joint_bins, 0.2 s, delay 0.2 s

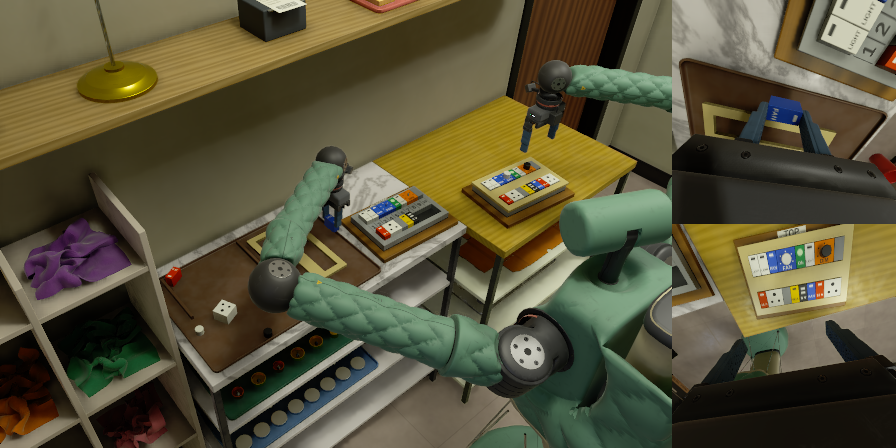R joints 149 66 -120 124 -59 99 -126, 539 -348 1104, 0 0 -100, 0 -100 0, 110. L joints 111 45 -106 101 -76 86 -31, 787 223 917, 0 0 -100, -100 -10 0, 44. Torso joints 468. Base. Camera -345 1020 2130, 61 -44 -67, -58 -81 0

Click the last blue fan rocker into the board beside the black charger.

128 128 128 128 128 128 128 255 132 124 126 131 131 126 182 79 129 128 128 128
